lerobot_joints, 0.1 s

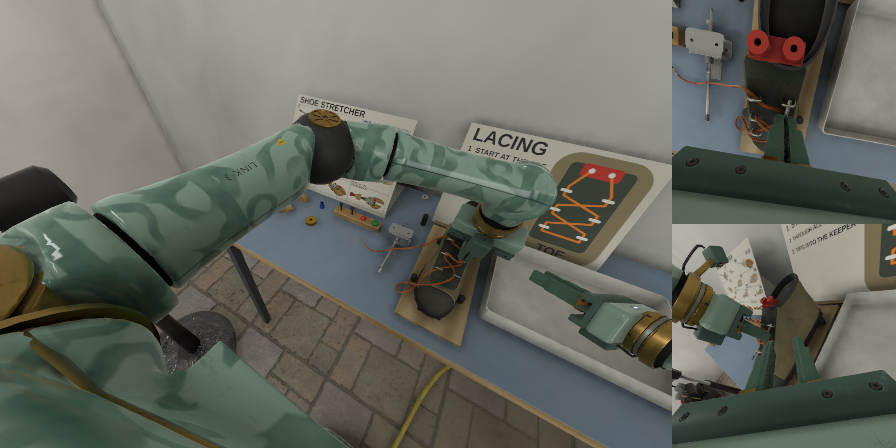R joints 84 60 -103 113 25 -5 77, 531 -140 190, 57 73 -37, 63 -68 -37, 24. L joints 96 2 -102 69 109 -92 95, 555 -17 145, 19 4 -98, -3 -100 -5, 3. Torso joints 336. Base. Camera 135 43 573, 58 37 -72, 54 -84 0
{"right_j1.pos": 84.2, "right_j2.pos": 60.5, "right_j3.pos": -102.6, "right_j4.pos": 112.9, "right_j5.pos": 25.2, "right_j6.pos": -5.4, "right_j7.pos": 76.8, "right_grip.pos": 22, "left_j1.pos": 95.9, "left_j2.pos": 1.9, "left_j3.pos": -101.5, "left_j4.pos": 69.0, "left_j5.pos": 109.0, "left_j6.pos": -91.9, "left_j7.pos": 94.9, "left_grip.pos": 3, "t1.pos": 335.6, "forward.pos": 0.0, "left.pos": 0.0, "turn_left.pos": 0.0}

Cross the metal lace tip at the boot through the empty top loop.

{"right_j1.pos": 84.1, "right_j2.pos": 60.5, "right_j3.pos": -102.5, "right_j4.pos": 112.9, "right_j5.pos": 25.2, "right_j6.pos": -5.4, "right_j7.pos": 76.8, "right_grip.pos": 22, "left_j1.pos": 96.4, "left_j2.pos": 3.3, "left_j3.pos": -103.0, "left_j4.pos": 74.0, "left_j5.pos": 102.4, "left_j6.pos": -88.5, "left_j7.pos": 100.0, "left_grip.pos": 0, "t1.pos": 335.7, "forward.pos": -0.1, "left.pos": 0.0, "turn_left.pos": 0.0}
